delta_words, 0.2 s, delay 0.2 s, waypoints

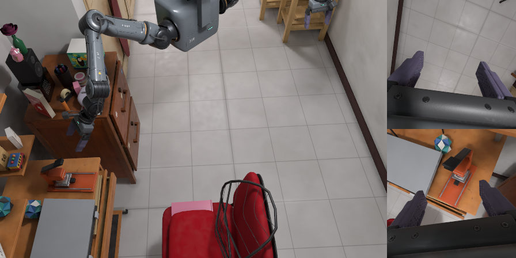R -572 1168 747, -55 74 -38, -57 0 82, 94. L 574 1019 1313, 9 98 -16, -98 5 -19, 94. Base. Camera 1476, -3 83 56, 100 4 0

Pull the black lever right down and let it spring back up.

done
